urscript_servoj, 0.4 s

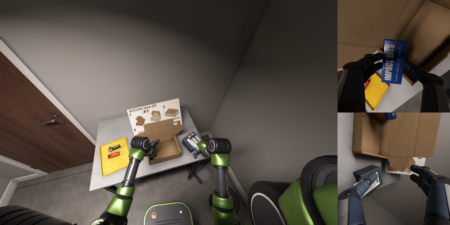R joints 9 -16 133 11 -104 -37, 459 -182 246, 70 44 -56, 47 30 83, 72, tips 0 -45 146, 12 44 146, -12 44 146. L joints -18 -3 108 19 -98 56, 494 85 133, 53 8 -85, -64 -62 -45, 43, tips 0 29 144, 12 -30 146, -12 -30 146. Torso joints 817. Base. Camera 110 -8 941, 66 -6 -75, -10 -100 0
servoj([0.1527, -0.2785, 2.3165, 0.1879, -1.8152, -0.6475]) # right
rq_move(110) # right
set_thumb([0.000, -0.045, 0.146]) # right
set_index([0.012, 0.044, 0.146]) # right
set_middle([-0.012, 0.044, 0.146]) # right
servoj([-0.3091, -0.0550, 1.8852, 0.3386, -1.7186, 0.9725]) # left
rq_move(169) # left
set_thumb([0.000, 0.029, 0.144]) # left
set_index([0.012, -0.030, 0.146]) # left
set_middle([-0.012, -0.030, 0.146]) # left
set_torso([0.817])
set_base([0.000, 0.000, 0.0000])

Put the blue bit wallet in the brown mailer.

servoj([0.1534, -0.2792, 2.3169, 0.1885, -1.8149, -0.6483]) # right
rq_move(109) # right
set_thumb([0.000, -0.046, 0.146]) # right
servoj([-0.4136, 0.0625, 1.7288, 0.4541, -1.4227, 1.6761]) # left
rq_move(199) # left
set_thumb([0.000, 0.015, 0.140]) # left
set_index([0.012, -0.017, 0.143]) # left
set_middle([-0.012, -0.018, 0.144]) # left
